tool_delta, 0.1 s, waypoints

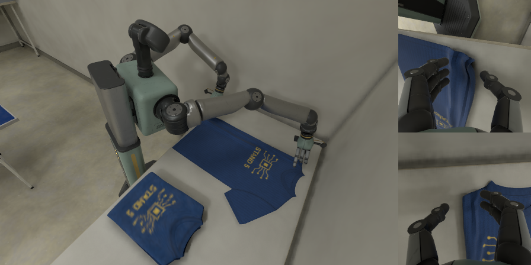R 653 879 662, 25 95 -18, -54 -1 -84, 60, tips 0 -40 145, 23 38 147, 0 38 146, -23 101 131. L 151 881 996, -20 93 -31, 51 37 78, 60, tips 0 40 145, 23 -38 147, 0 -38 147, -23 -38 147. Base. Camera 942, 5 74 67, 100 -7 0

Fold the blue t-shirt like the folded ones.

R504502490499500501499t500500500i500500500m500500500r500502498 L499496492500500501501t500500500i500499500m500500500r500500500 B500500500
